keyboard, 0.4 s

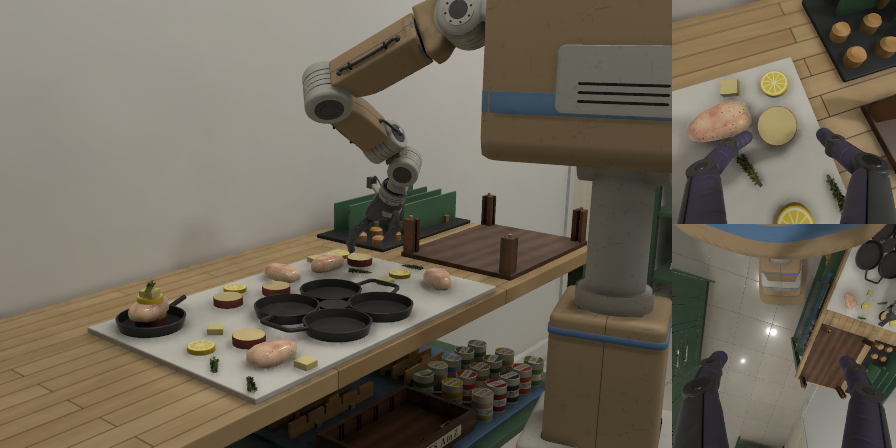R 565 8 1549, 0 100 0, -90 0 43, 126, tips 0 -74 146, 0 74 147. L 76 484 1764, -29 84 45, 84 0 54, 74, tips 0 46 146, 0 -45 147. Base. Camera 544, 0 24 97, 100 0 0

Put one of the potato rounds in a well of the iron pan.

L> a15 f9 w11 i3 q26 j4
